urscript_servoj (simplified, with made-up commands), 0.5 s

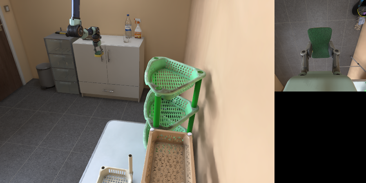R joints 8 -26 110 1 -72 -8, 222 -24 112, 20 0 -98, 0 -100 0, 47. Torso joints 553. Base. Camera -1578 -723 804, 84 14 -52, 17 -99 0
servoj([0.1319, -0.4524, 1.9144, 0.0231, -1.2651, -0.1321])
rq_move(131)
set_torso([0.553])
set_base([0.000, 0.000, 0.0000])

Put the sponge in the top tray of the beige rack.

servoj([0.1328, -0.4527, 1.9146, 0.0236, -1.2644, -0.1330])
rq_move(135)
set_base([-0.167, -0.020, 0.0018])
